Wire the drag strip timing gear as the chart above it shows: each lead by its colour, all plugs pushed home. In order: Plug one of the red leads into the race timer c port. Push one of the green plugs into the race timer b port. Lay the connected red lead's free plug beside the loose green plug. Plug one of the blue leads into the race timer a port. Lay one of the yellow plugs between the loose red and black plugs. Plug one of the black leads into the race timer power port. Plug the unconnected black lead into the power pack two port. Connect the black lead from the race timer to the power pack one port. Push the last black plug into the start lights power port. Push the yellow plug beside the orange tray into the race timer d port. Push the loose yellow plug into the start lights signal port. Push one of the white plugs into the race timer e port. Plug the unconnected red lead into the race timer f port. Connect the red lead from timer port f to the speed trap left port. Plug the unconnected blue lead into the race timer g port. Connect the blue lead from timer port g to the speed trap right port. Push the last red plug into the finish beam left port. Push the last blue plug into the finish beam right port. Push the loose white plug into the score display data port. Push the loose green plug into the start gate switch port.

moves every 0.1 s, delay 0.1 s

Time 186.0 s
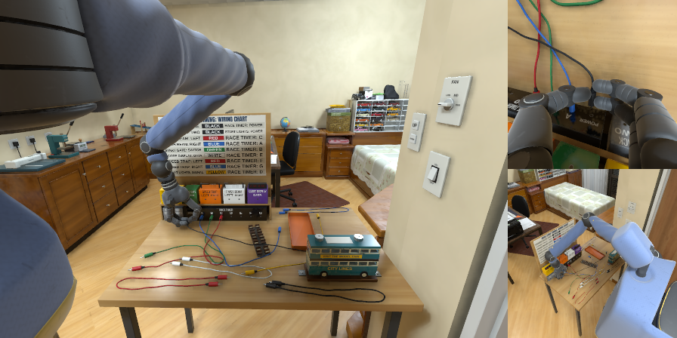C519 R425631472527596507404527503003t500486659i515509660m485514661e484487432

R499502510
R499501509
R499500507501500500500
R499499506
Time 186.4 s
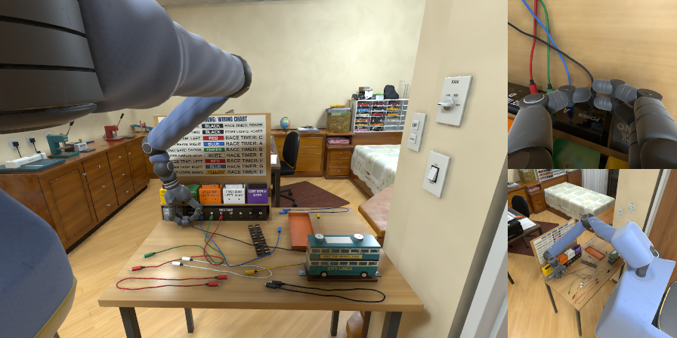C519 R425632477528596507404528502003t500486659i515509661m485514661e482488433

R499499505
R500499504
hold
hold
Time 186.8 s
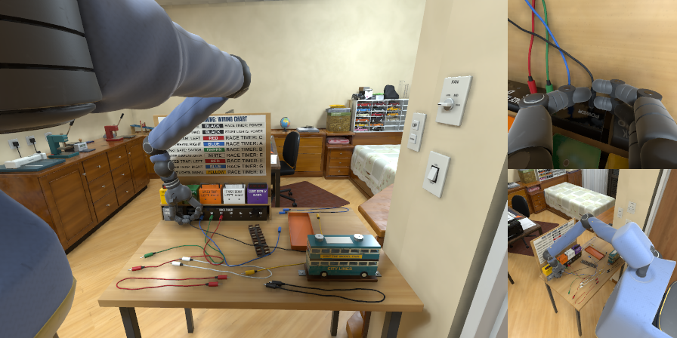C519 R425632478528596507404528502002t500486659i515509661m485514661e481489433

hold
R500499502
R500499503
hold
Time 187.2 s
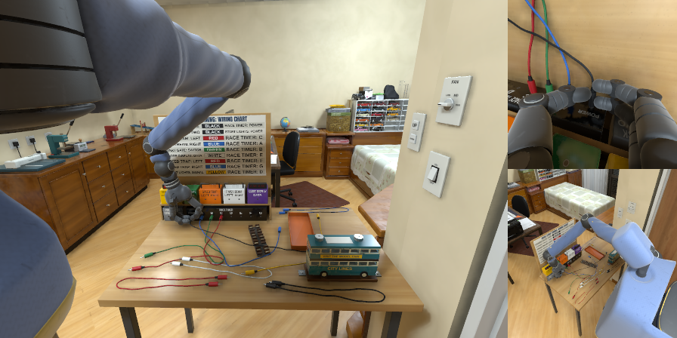C519 R425632479528596507404528502002t500486659i515509661m485514661e481489433

hold
hold
hold
R499498504
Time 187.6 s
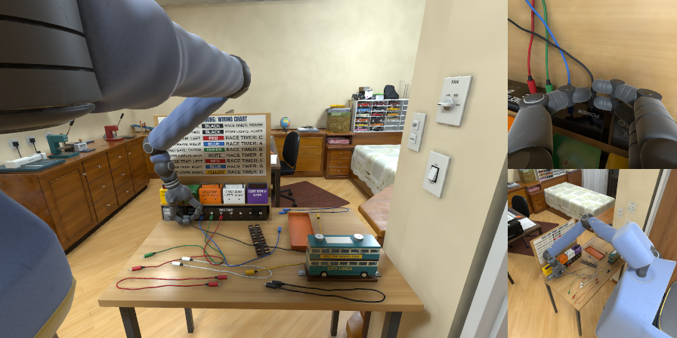C519 R425633479528596507404528502002t500486659i515509661m485514661e481489433

R499497506
R499496507
R499496507
R499497506
